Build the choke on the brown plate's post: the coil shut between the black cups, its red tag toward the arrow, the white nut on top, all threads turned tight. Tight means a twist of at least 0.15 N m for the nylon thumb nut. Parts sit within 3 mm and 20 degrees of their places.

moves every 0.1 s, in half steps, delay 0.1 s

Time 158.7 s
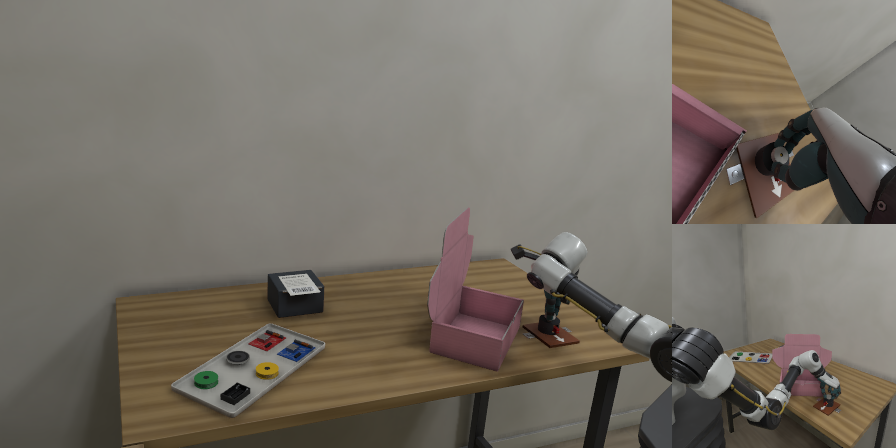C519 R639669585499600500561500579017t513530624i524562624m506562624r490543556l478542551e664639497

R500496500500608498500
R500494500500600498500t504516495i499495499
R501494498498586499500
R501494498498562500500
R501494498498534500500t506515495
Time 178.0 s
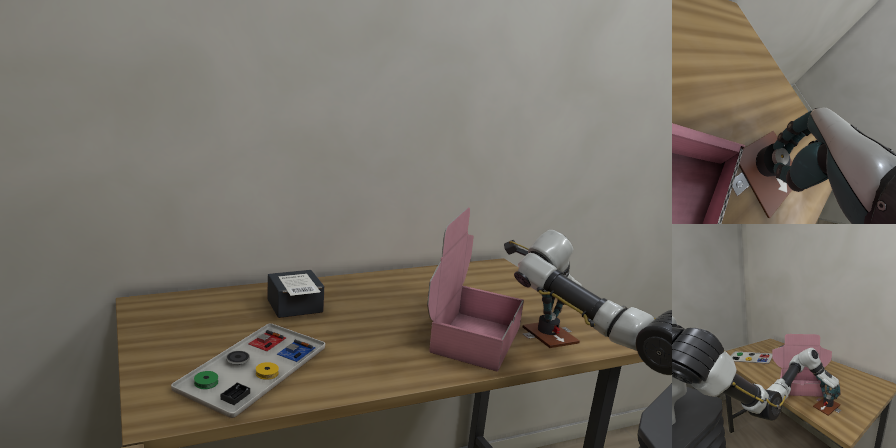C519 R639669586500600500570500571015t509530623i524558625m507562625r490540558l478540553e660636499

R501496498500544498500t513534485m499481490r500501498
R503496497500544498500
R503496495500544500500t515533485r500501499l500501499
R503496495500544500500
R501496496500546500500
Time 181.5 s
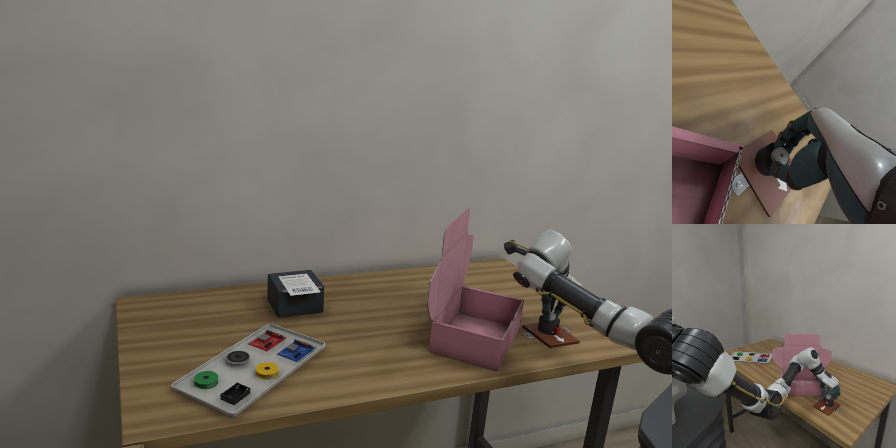C519 R639669585500600500569500572015t514530624i524560625m506561625r490540563l479539557e660636498

R501496498500536500500t505528489i497485494m500485494l500500498
R501496498500538500500t507532486i496485493m499483492r500500497l500500498
R501496498500538500500t508535484i496483493m499481491l500500498
R501496498500538500500t510535484r500501497l500501498
R501496498500538500500i497484493m500481490r500501497l500501498
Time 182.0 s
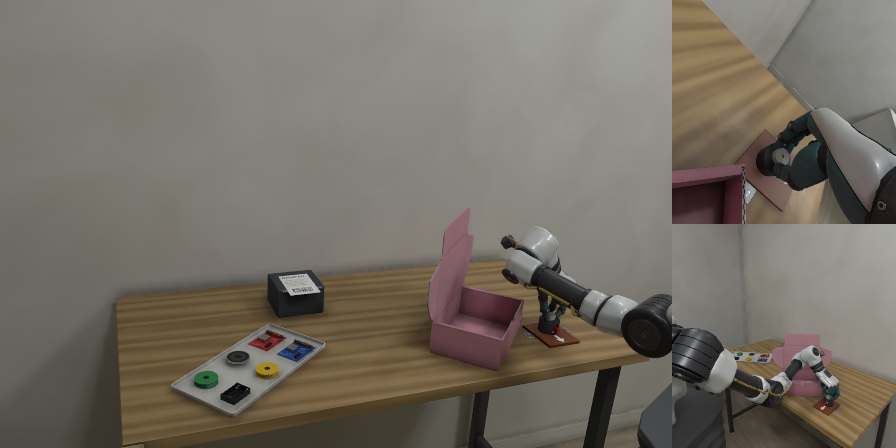C519 R639669586500600500587500548014t509530624i524558625m506562625r490540560l478540553e654629503

R501496498500538500500t514535484
R501496496500538500500
R503496495500538500500i497487494m496479489r500501499l500501499
R503496495500532500500
R502496493500526500500t514535484m498478489
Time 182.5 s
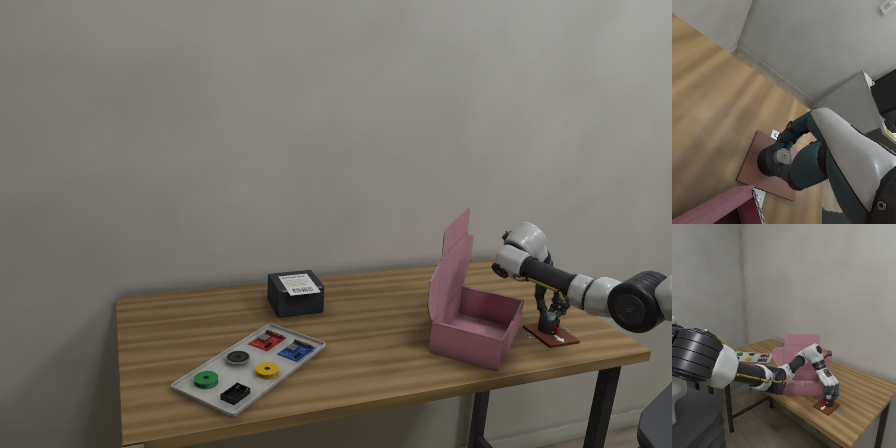C519 R639669586500600500598500519013t510531623i524556624m502562625r490541557l478541551e649619508

R503494495500518500500m505483491r500501499
Ri495485494
R505494497
Ri495484493m504481491
hold
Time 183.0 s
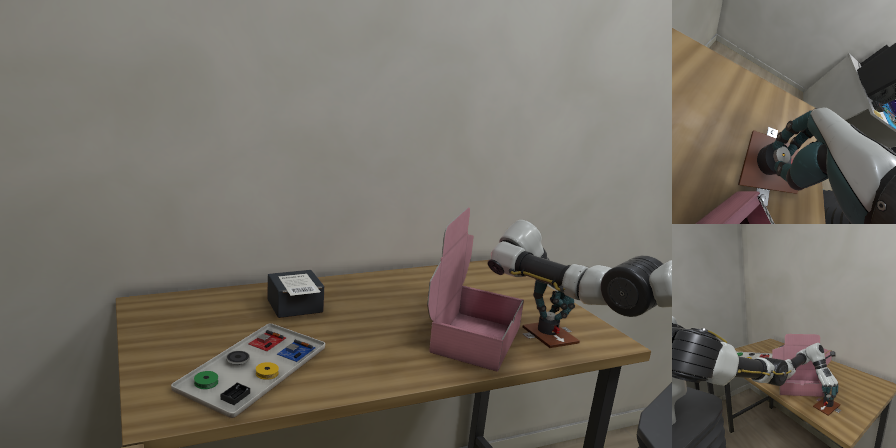C519 R639669586500600500600500510013t511532623i524559625m501560624r490543556l478542551e647616509

Rt509521493i497488496m504489495
R503494497500498500500t501504499i499498499m502499499
Rt500499500i500502500m501503500
R502496500500496500500t500497500i500504500m499505500
R502496500500496500500t501494500i500510500m500509501r500499501l500499501
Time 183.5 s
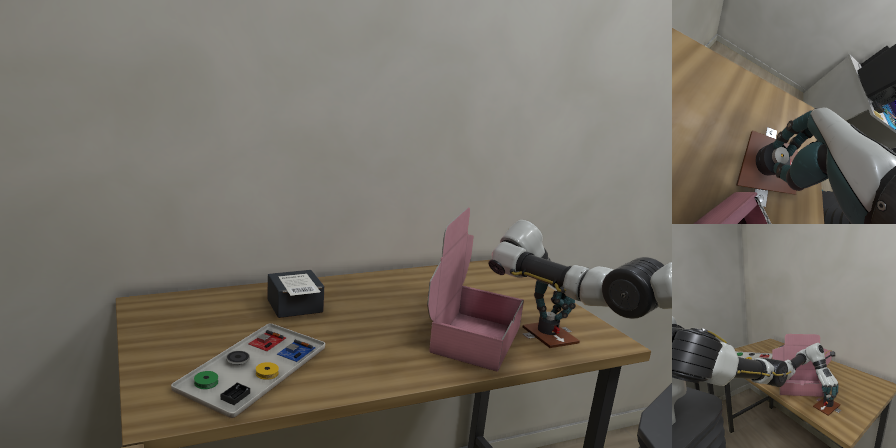C519 R639669585500600500599500511016t510529624i525561625m501561624r490543556l478542551e648617509

R501496498502496500500t504494500i499509500m502510501r500497503l500500503
R501496496502490500500t505496501i499506500m503505501r500498506l501498505
R499496496500478500500t503499500i499501500m503500500l501499503
R499496496500460500500m503499500r500500503l501498505
R499496496500436502500t501501500m502499500r500500502
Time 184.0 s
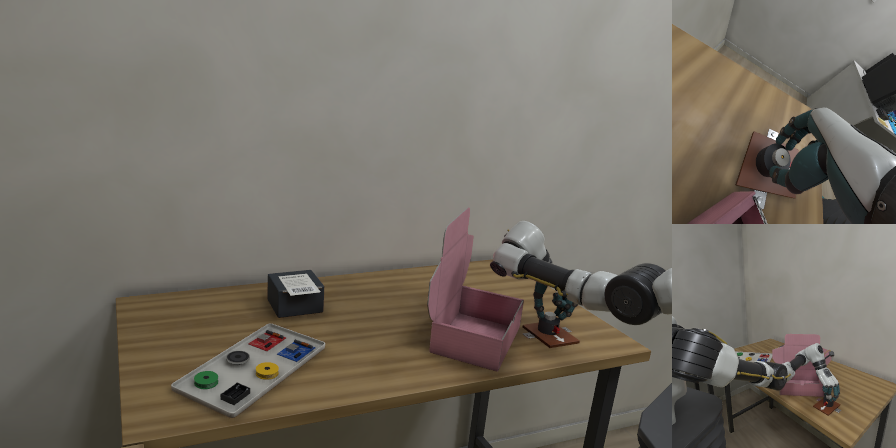C519 R639669586501600500598499522031t514524624i524569625m504569625r490540562l478540555e650623506

R501496496500418500500r500500502l500499504
R501496496500408500500m501500500r500500502
R501496496500410500500t500504500i500495500m501495500r500500503
R501496496500424500500
R499496496502444500500t500504500i500494500m500495500
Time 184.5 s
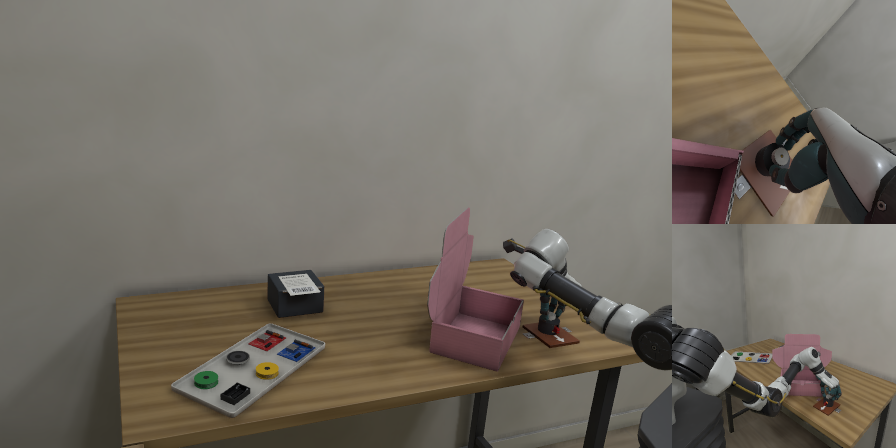C519 R640669585500600500561500579026t515526624i524567626m507567625r490540565l478539560e664639496

R499496496502468500500t500499500i500494500m500495500
R500496498500486500500i500494500m500495500
Ri500499500m500497500
R499496496500498500500t501511498i499495498m499496498r500500499l501500499
R499496496500498500500t502526492i498489495m499490494r500500497l501500497
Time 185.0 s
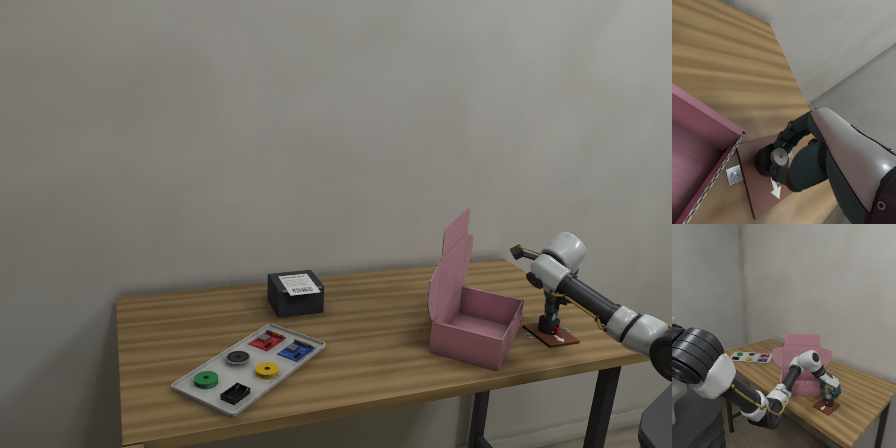C519 R639669585500600500544500590021t515525624i524561626m507561626r490540566l478539560e668641495

Rt504537485i497482492m499484491
R500496498500498500500i497482492m499483491r500500497
Rt503535485i496482493m499482492r500500497l501501497
R501496498500508500500m499482491
R501496498500520500500r500500497
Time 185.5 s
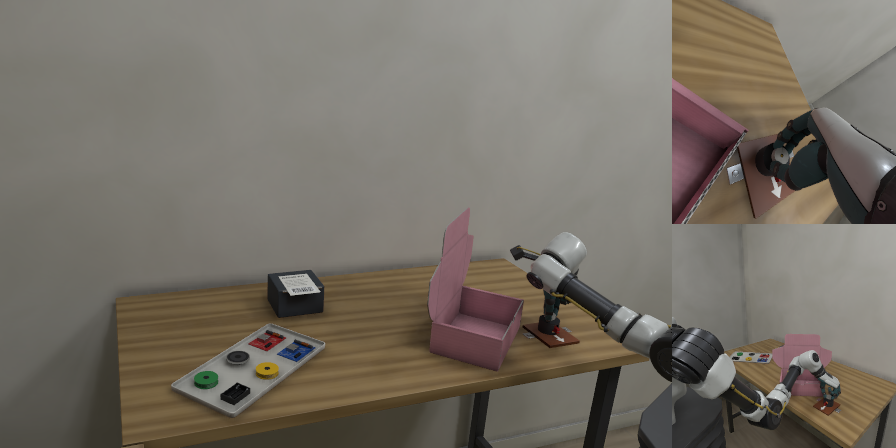C519 R639669585500600500542500591015t516530624i524559625m505561625r490540561l479539556e668641495

R501496498500532500500t503535484r500500497l500500498
R501496496500540500500
R501496496502544500500r500501498l500500498
R501496498502544500500
R501496498500544500500
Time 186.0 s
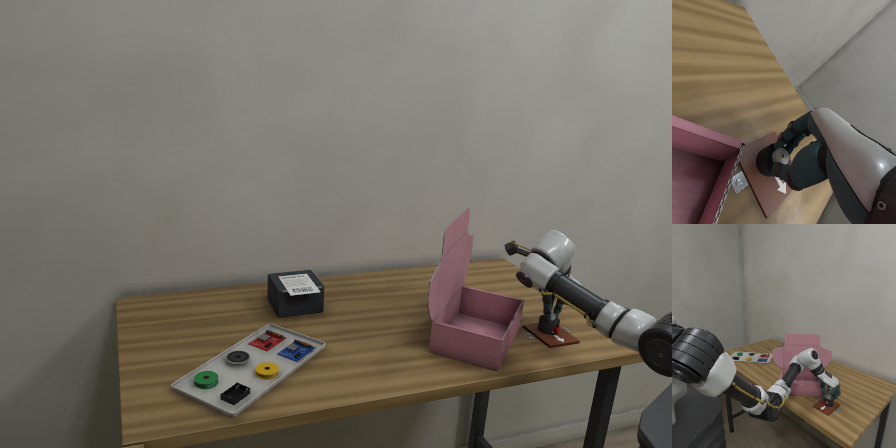C519 R639669586500600500566500575015t511530624i523559625m505561625r491540558l479540553e661637498

R501496498500546500500t509535484r499501499l500501499
R503496497500546500500
R503496495500544500500t513535484
R503496495498544500500t515535484m500480490r500501499l500501499
R502496493498546499500
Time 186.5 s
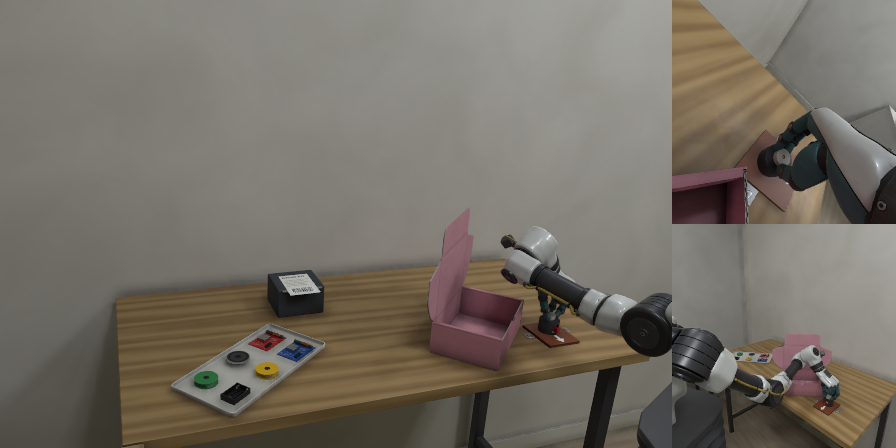C519 R639669586500600501589500546013t505531623i522557624m506562625r490541557l478541552e654628503

R502494493500546500500t519535484i498486494r500501499
R501496494500542500500
R501494494500536500500t522535484m494479489r500501499
R501494494500528500500
Rt524535483m496478488
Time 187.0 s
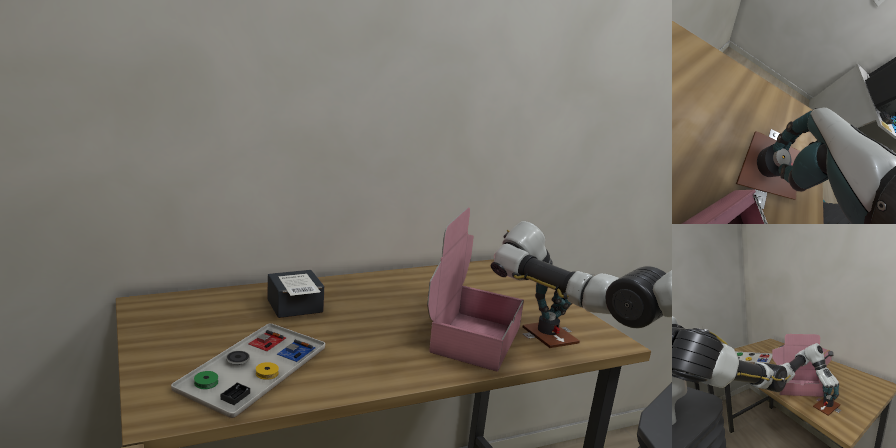C519 R639669586500600500599500514012t504532622i524556624m505562625r490543556l478542551e648618509

Rt524535483i496486493m504483492
Ri496484492m506486493
hold
Rt522534484i495481492m501482491
R499494506500502502500i495478490
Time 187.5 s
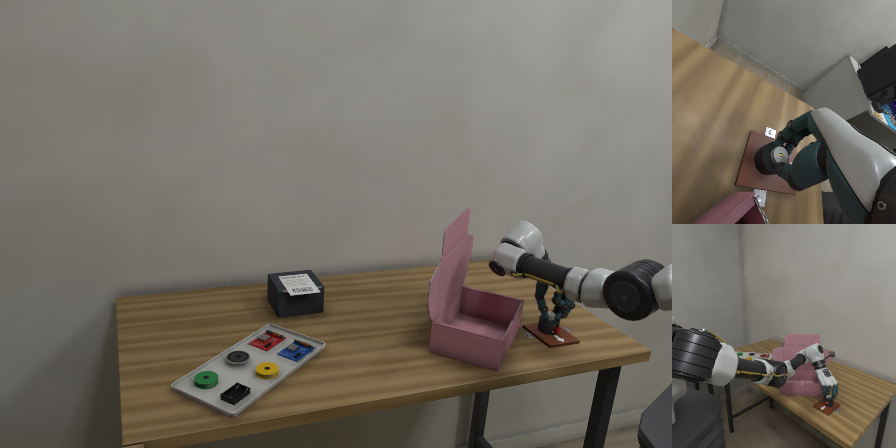C519 R639669584501600500599499511013t510532623i525560625m507559624r490543556l478542551e648617509

hold
hold
Rt507534484i490486494m496486493
hold
R498494509
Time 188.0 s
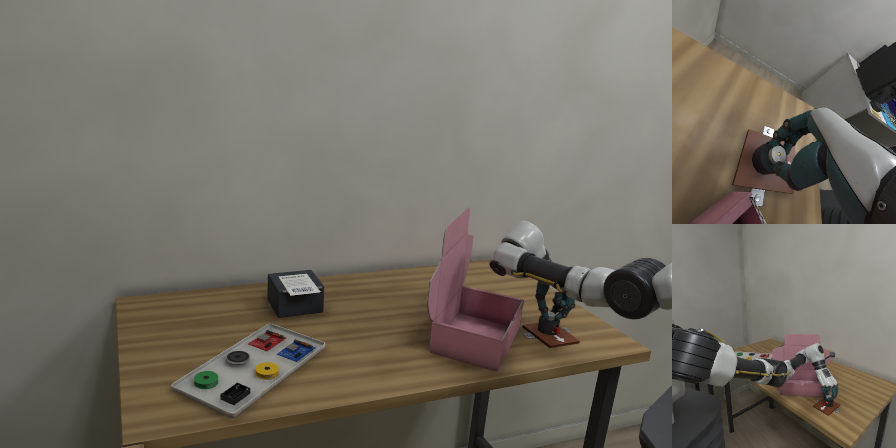C519 R640669584500600499600500510012t510532623i528559625m506558624r490543556l478542551e648616509

Rt511532485i494482492
hold
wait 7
Rt507519494i498490496m501492496
R499494504502496500500t501502500i500499500m500499500
Rt500498500i500502500m500502500
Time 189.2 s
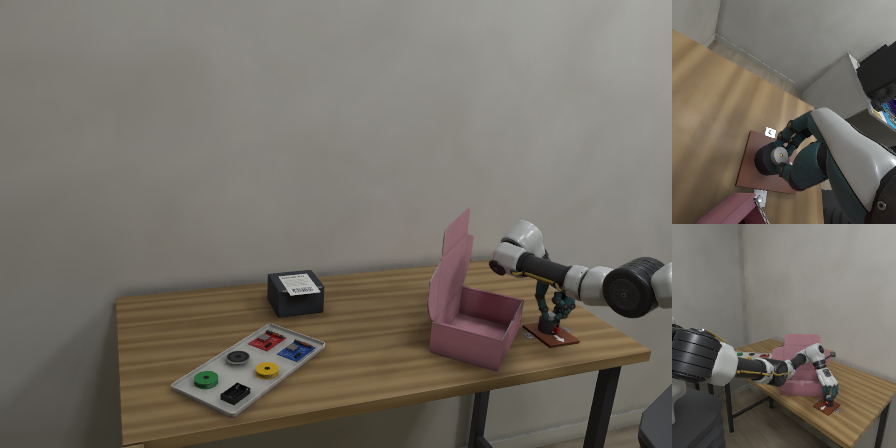C519 R640669585501600500599499510013t506531623i525560625m504559624r490543556l478542551e647616509

R499494502500494502500t501497500i500504500m499503500
R500494500500494502500t503494500i500508500m500508500r500499502l500499501
R500496498500494502500t507494501i499507500m501509500r500499504l500499504
R499496496500486500500t509495501m503507500r500498507l500499503
R499496496500472500500t506499501m502502500l501499505
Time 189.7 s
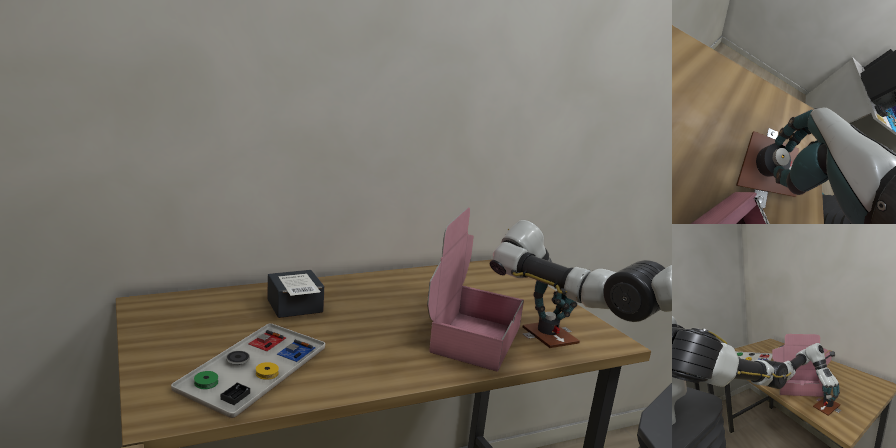C519 R639669586500600500599500516030t512524624i524568625m505569625r490541560l478540554e649619508

R501496496500448500500r500499503
R501496496502432500500t501505500i500496500m501496500r500500504l501499505
R501496494502434500500
R501496494500448500500t500504500i500496500m500496500r500500503
R499496496500470500500t500503500i500496500m500496500
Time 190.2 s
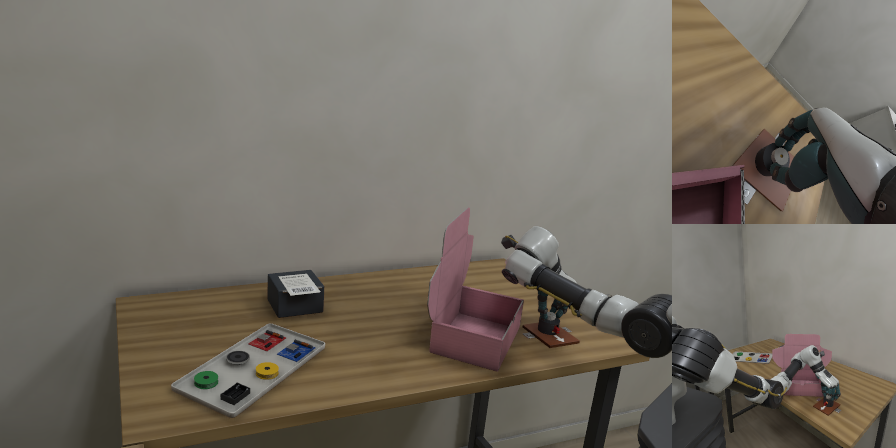C519 R639669585500600500581500559023t515528624i524565625m506566625r490541566l479539559e657633500

R500498498500486500500t500503500i500496500m500496500
Rt500498500i500495500m500496500
R501496498500498500500t500499500i500499500m500501500
R501496498500496500500t501514496i499495498m500495498r500500499l500500499
Rt503528490i498488495m499489495r500500497l500500497
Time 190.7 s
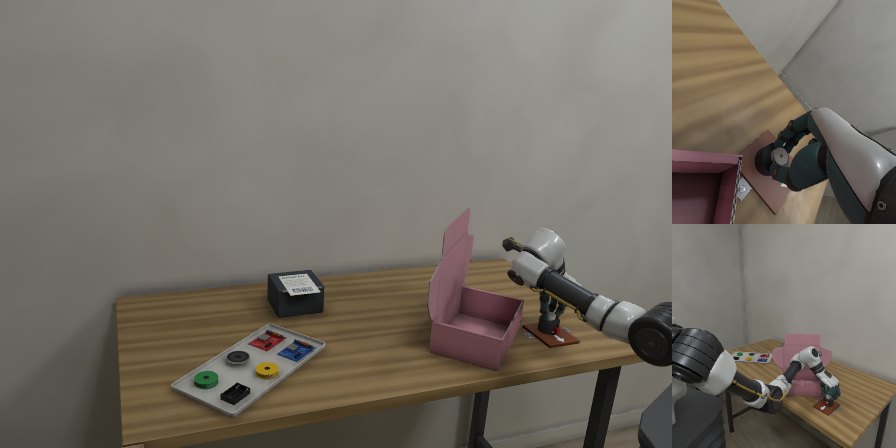C519 R639669585500600500576500565019t515528624i524562625m506563625r490540566l479539559e659635499

R500496498t503529490i498487495m499488495l501500497
Rt502525491r500500497
R500496498502504500500r500500497l501501498
R500496498502510500500l500500498
R500496500500520500500t502526490i497487495m500489495r500500497l500500498
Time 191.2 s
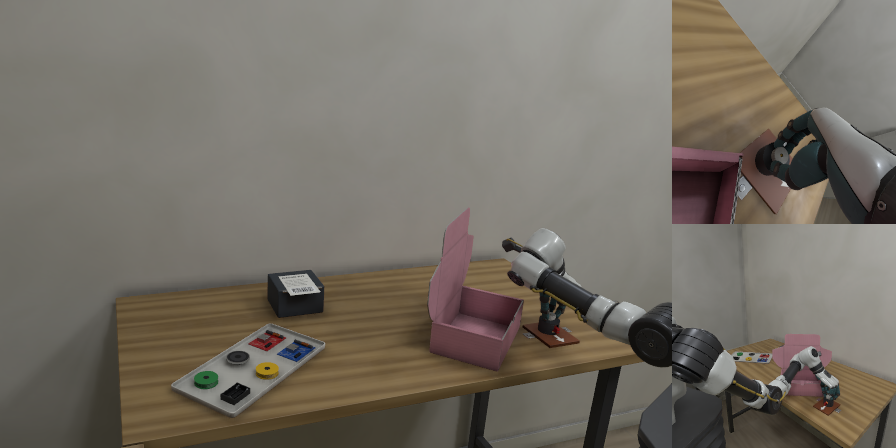C519 R639669585500600500577500563016t515531624i524561625m506561624r490540561l479540555e658634499

R500496500500526500500r500500497l500500498
R500496500500530500500t503528489i497487495m500488495l500501498
R501496498500528500500t505531486i498485494m500486493r500501497l500501498
R501496498500520500500t507535484i498484493m499484492l500501498
hold
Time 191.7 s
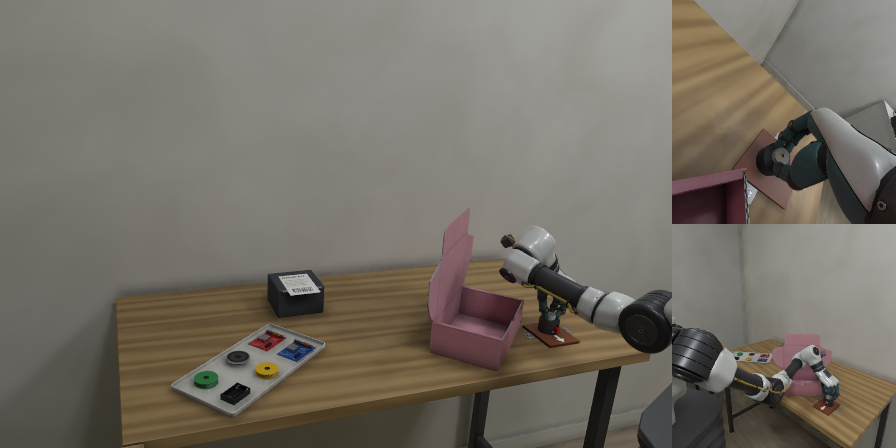C519 R639669585500600500589500546015t511531624i524559624m506562625r490541557l479540552e654629503

Rt509534484i497485494m499483492r499501499l500501499
Rt510534484
hold
R502496500500508500500t510534484i496485494r500501499
R502496500500520500500
R502496500500524500500
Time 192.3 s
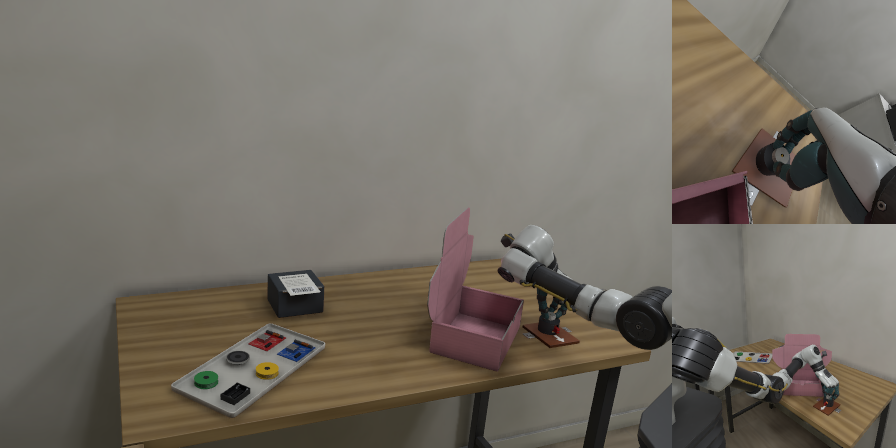C519 R639669585500600500592500540014t511531623i525559624m506562624r490542556l478541551e653627504

R502496500502516500500
Rt513535484
R501494498
hold
R501496498500504500500
R501496498500514500500t515535483r500501500
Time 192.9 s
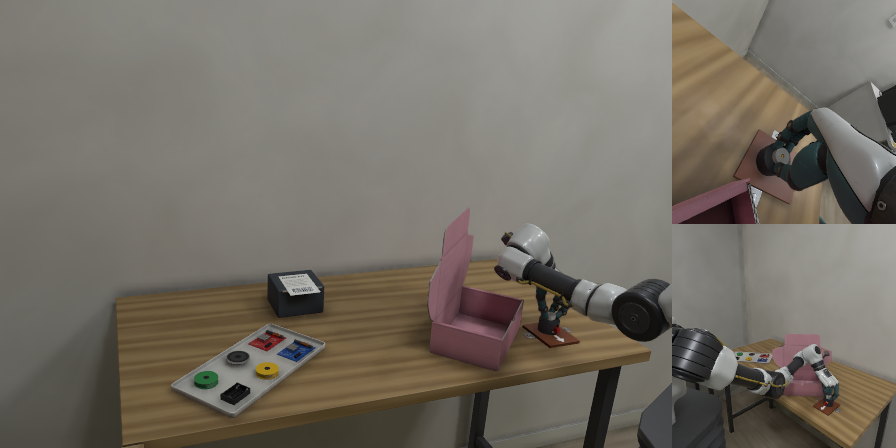C519 R639669586500600500594500533014t510531623i524558624m506562625r490542556l478541551e652625505

R501496498500524500500
R501496498500522500500
hold
Rt517535483m499481491
hold
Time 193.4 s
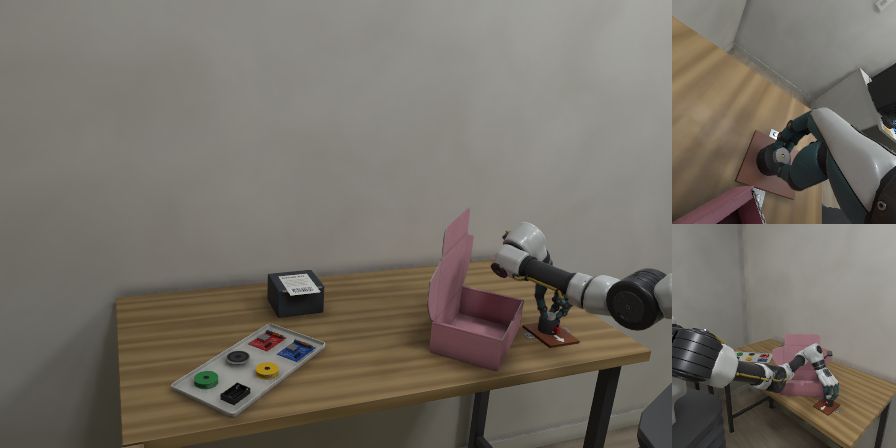C519 R639669586501600500597499522014t510531623i524558624m506563625r490543556l478541551e649621507

hold
R503496495500514500500t506532485m498480490
R494494491500524502500t493516493i497488495m499485493
R490494492500522502500
Ri498486494m501487494
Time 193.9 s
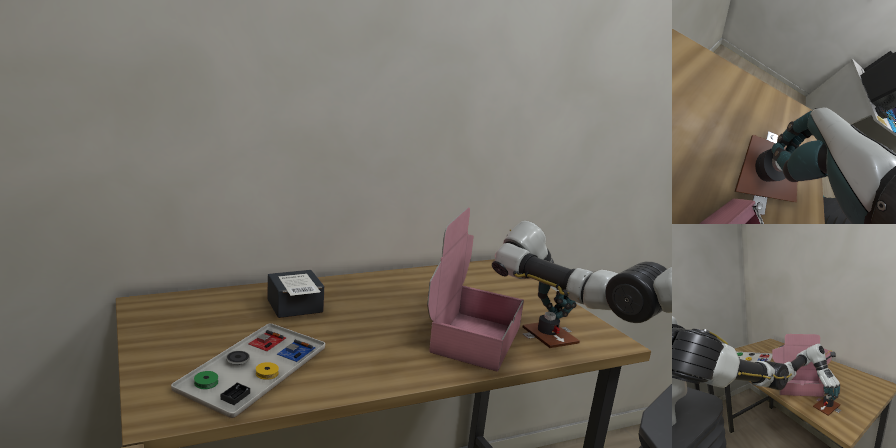C519 R641669586501600501599499510000t526551617i521556624m506556623r490543556l478541551e648617510

Rt494516491i499484493m499485493
Ri498482493
Rt494516491
Rt494512494i498484494m495487494
Rt493498501i502496498m496496498r500498504l500499501
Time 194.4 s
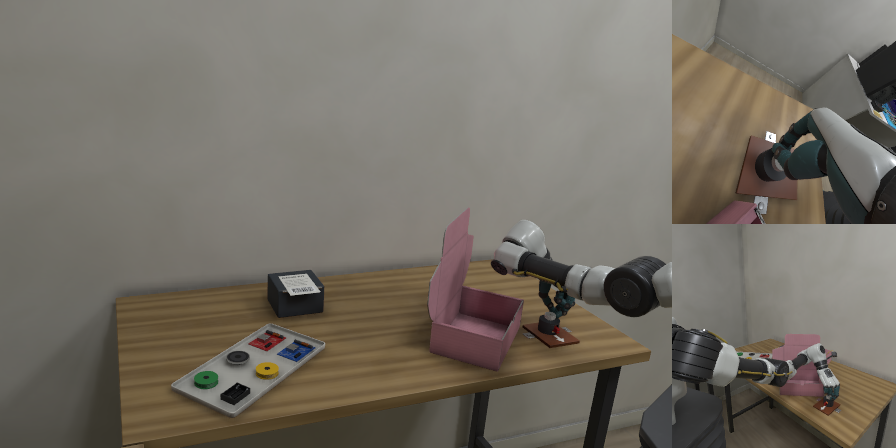C519 R641669586501600500600499509000t526552618i520555625m508556624r490543556l478541551e648616510

R488496493t490479505i503509500m498508500r500496505l501498506
Rt489473506i502512500m500513501r500498505l500498505
Rt488471507m501513501
Rt486468507m500508501r500500502l500500502
Rt485472504m500502500r500500502
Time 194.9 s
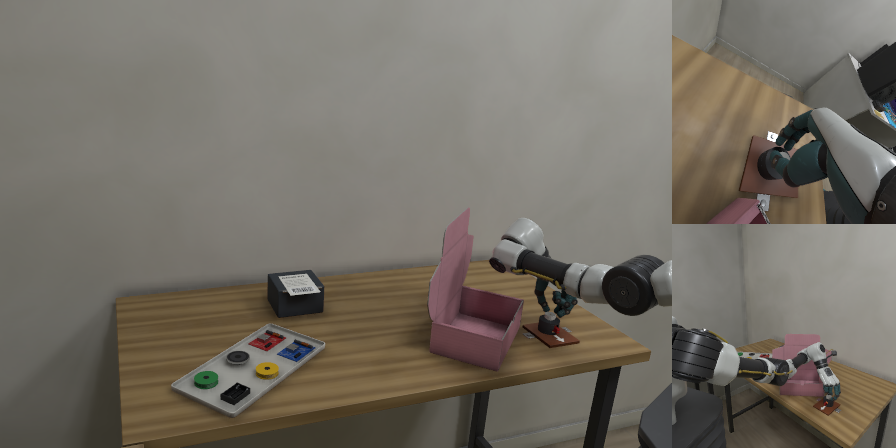C519 R639668586500600500600500510028t517527624i524568625m506571625r490540562l478539557e647616510

Rt494490501i500501500m500499500r500500502l501500502
Rt501503500r500500502
Rt504508500r500500502l500500502
Rt504507500r500500502
Rl500500501
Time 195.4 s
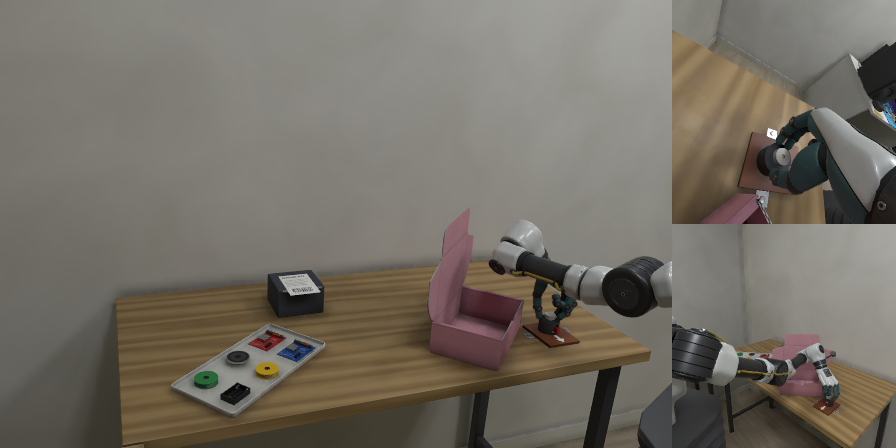C519 R639669586500600500600500510032t514522625i524569625m506570625r490540565l478539559e647616510

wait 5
R501494496
hold
hold
hold
R501496496500476500500
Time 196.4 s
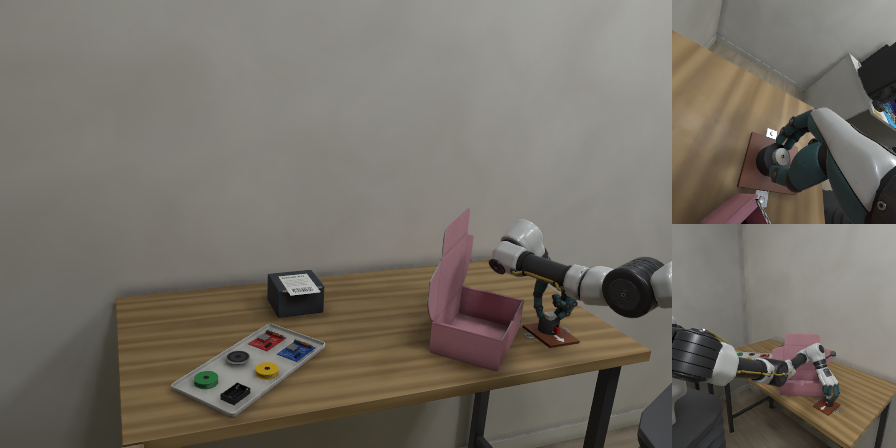C519 R639669586500600500600500510031t515524625i524569625m506570625r490540566l479539560e648616509

R501496496500448500500
R501498494500420500500
R499496494500408500500t500502500i500499500m500499500
R501496494500410500500t500506500i500495500m500495500
R501496496502420500500
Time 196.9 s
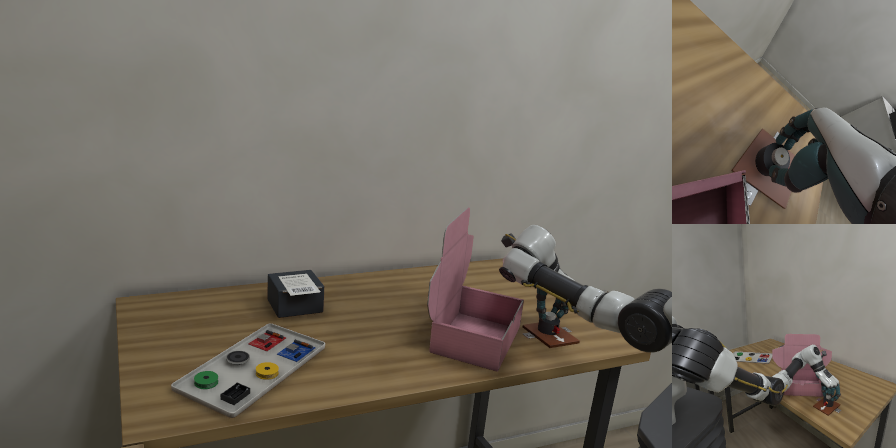C519 R639669585500600500580500560029t515525625i524569625m506569625r490540566l479539560e659635499

R501494498502444500500t500506500i500495500m500495500
R500496498500470500500t500500499i500495500m500495500
R500496498500490500500t500500499i500495500m500495500
Ri500497500m500498500
R499496496500498500500t501519495i498494498m500494497r500500499l500500499
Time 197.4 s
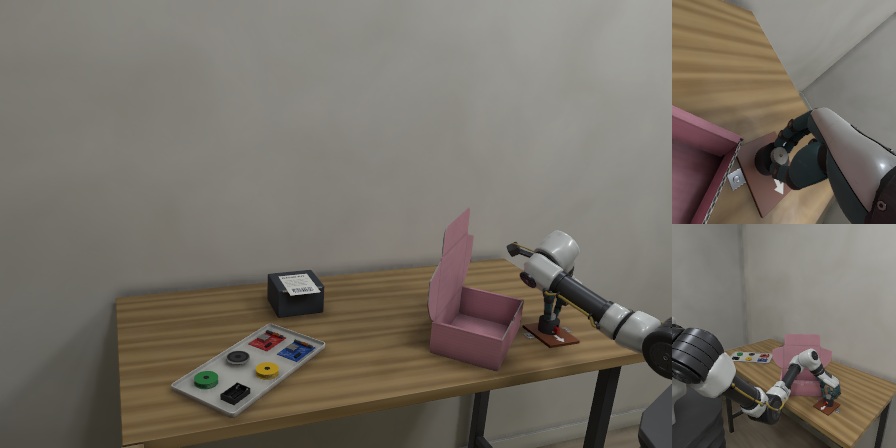C519 R639669585500600500556500583020t515527624i524562626m506562626r490540566l479539560e665639496

Rt503534487i497487494m499487493r500500497l501500497
R499496496500496500500t505542480i497482492m499482490
Ri497481492r500500497
R502496500500502500500t506539481m499481490r500500497l501500498
R500496500500512500500l500500498
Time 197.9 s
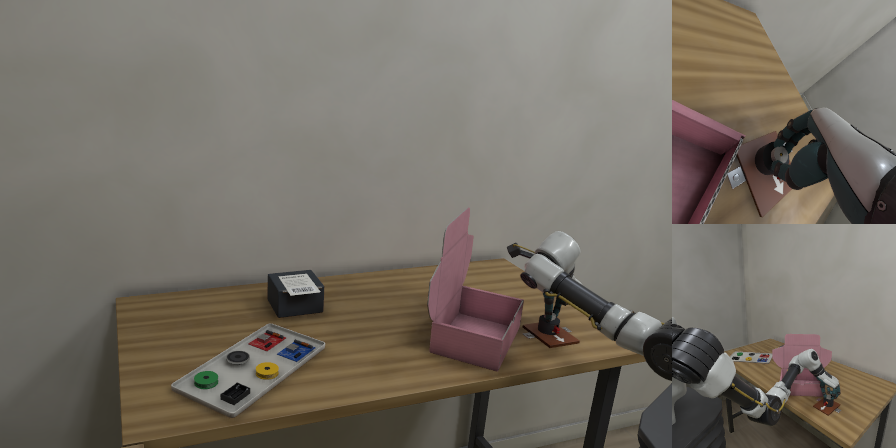C519 R639669585500600500554500584015t515531624i525561625m507562625r490540562l479539557e665640496

R500496500500522500500r500500497l500500498
R500496498502532500500r500500497l500500498
R500496498502536500500
R500494500500538500500t509539480r500501498l500501498
R500494500500538500500
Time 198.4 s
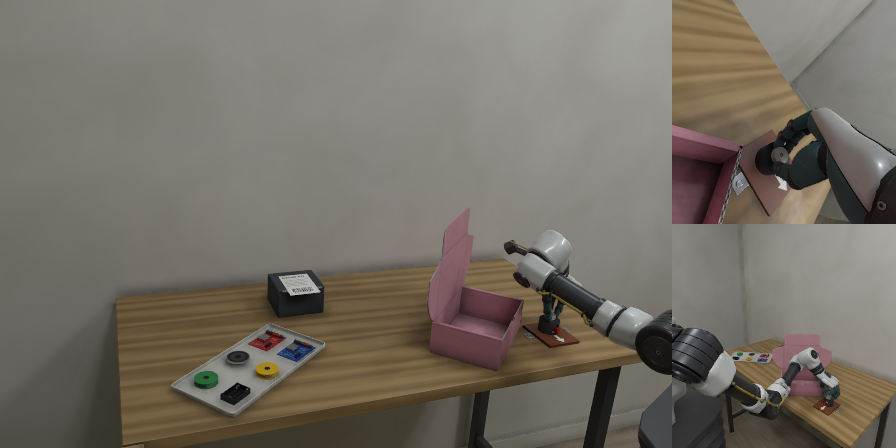C519 R639669585500600500571500570015t511531624i525560625m506562625r490540559l479539554e660636498

R502494500500538500500
R502494500502538500500t514539480r499501498l500501499
R502494500500538500500
R501496498500540500500
R501496498500538500500t515539480r500502499l500501499
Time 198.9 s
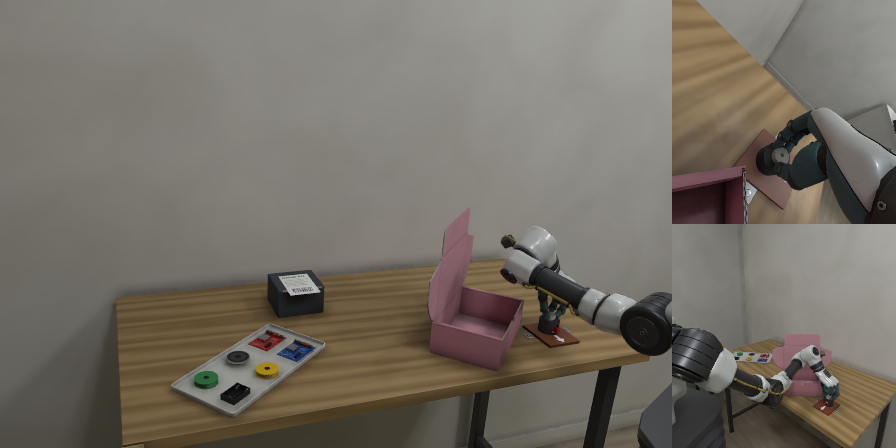C519 R639669585500600500589500545014t509532623i524559624m507562625r490541556l478541552e653628503

R501494498500540500500
R503494497500538500500t518539480m498479489
R503494497500534500500
R503494497500528500500t521539480
R503494497500520500500i495483492m504484492
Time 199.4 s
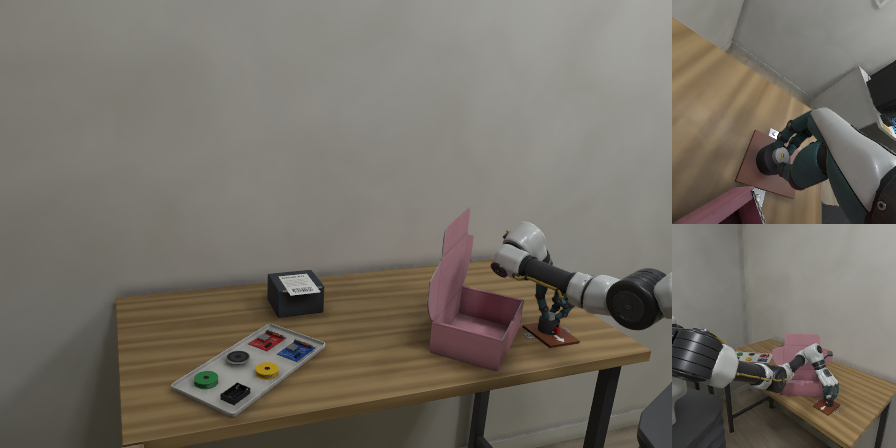C519 R639669585500600500599500516010t506534623i525558624m500559624r490543556l478542551e648618508

hold
Rt522537480i495481492m505486493
Rt522537480i496478490
hold
Rt515528488i496483493m500490495
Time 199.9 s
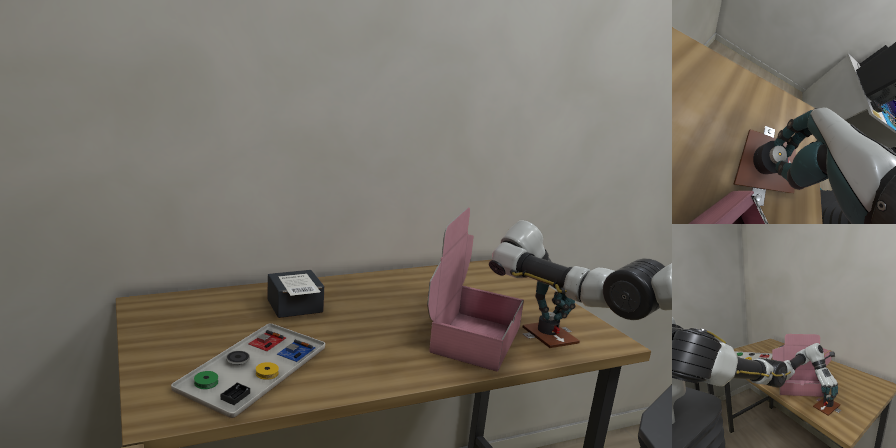C519 R639669584501600499599500510012t510534623i523563625m506558623r490543556l478542551e648617509

Rt504509498i502493498m499498499
Rt498499500i504500500m499502500
Rt499497500i502502500m499504500
R499494506502498501500t501495499i502505500m500506500
Rt506482500i501517500m500520501r500499502l500500503
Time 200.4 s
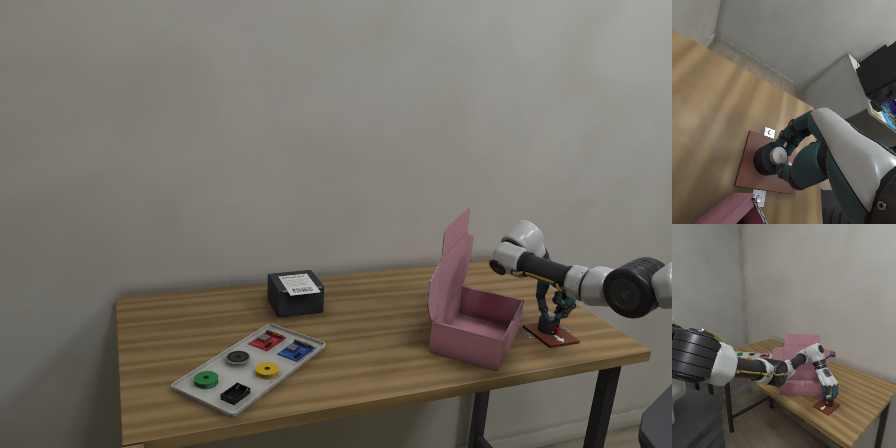C519 R640669585500600500600500510018t506529623i524564625m505561624r490543556l478542551e648616510

R500494498t509475500i500520500m501527501r500498506l501498505
R499488494500496500500t507480501m501521501r500498504l501497505
R499482494500492500500t503493500i499507500m501508500r500498506l501498505
R499474496500484500500m501499500r500499505l500500503
R501470498500474500500l500500502
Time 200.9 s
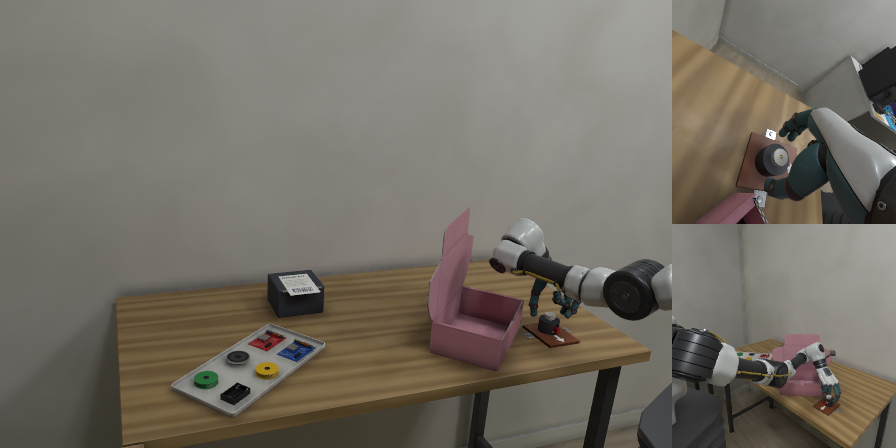C519 R639667586500600500599500514063t515507624i524584625m506586625r490540562l479539557e649619508

R501464498500466500500t500502500l500500502
R501460496500462500500r500500501
R499458496500460500500r500500501
R499458496500458500500
R500458498502458500500
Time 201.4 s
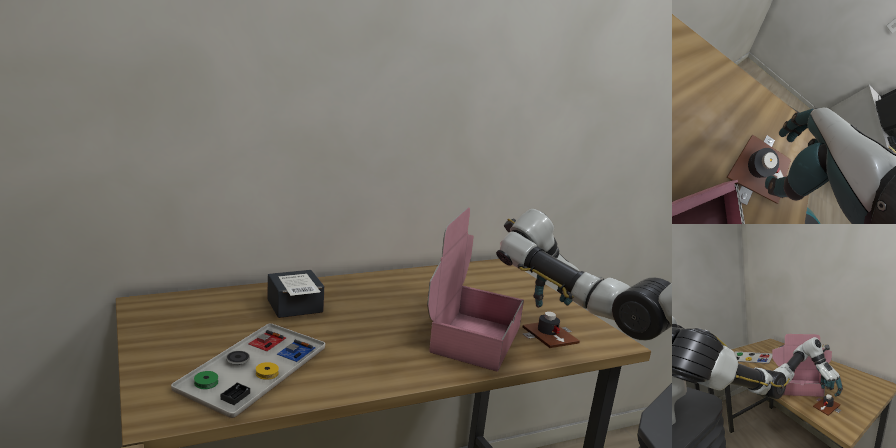C519 R639658585500600500591500542060t515509624i524585625m507584625r490540566l478539560e654627504

R501458498502460500500
R501460498500462500500
R500464498500466500500
R499466496500476500500
R499470496500486500500
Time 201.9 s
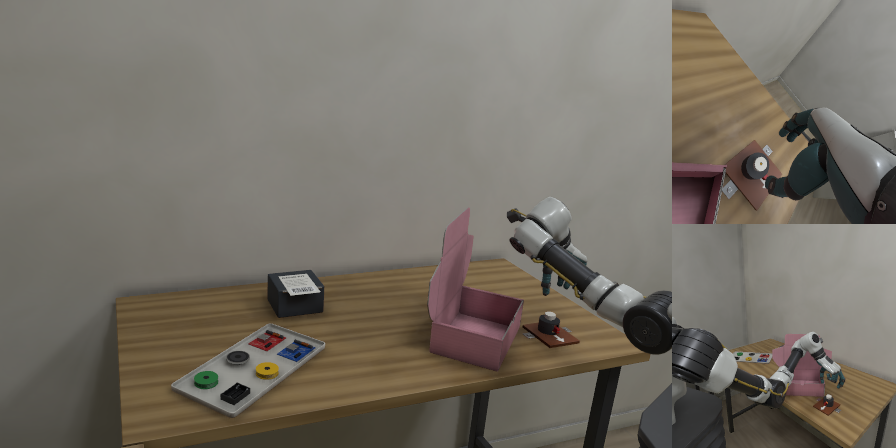C519 R639650586500600500573500569060t515509624i524585625m507584625r490540566l478539560e658631503

hold
R500490498
hold
hold
hold
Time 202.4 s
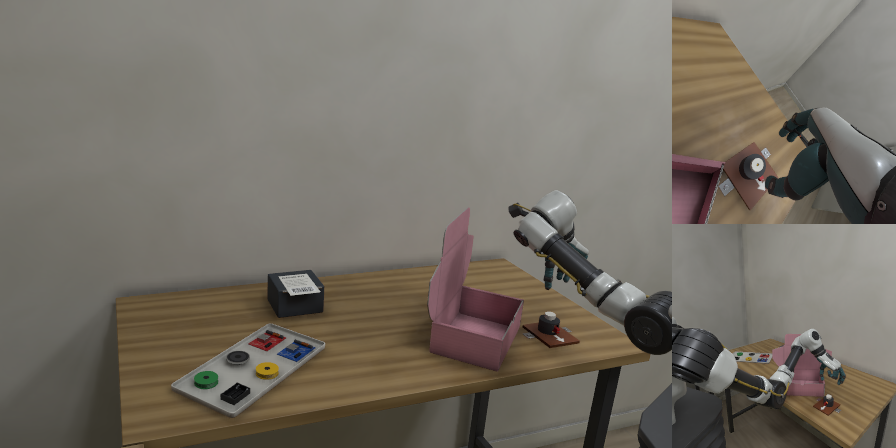C519 R639647585500600500570500572060t515509624i524585625m507584625r490540566l478539560e658631503

hold
hold
hold
hold
hold
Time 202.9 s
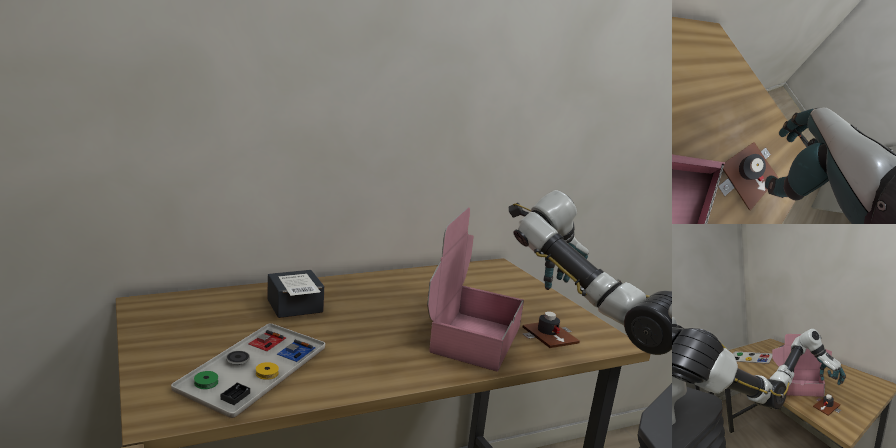C519 R639647585500600500570500571060t515509624i524585625m507584625r490540566l478539560e658631503

done
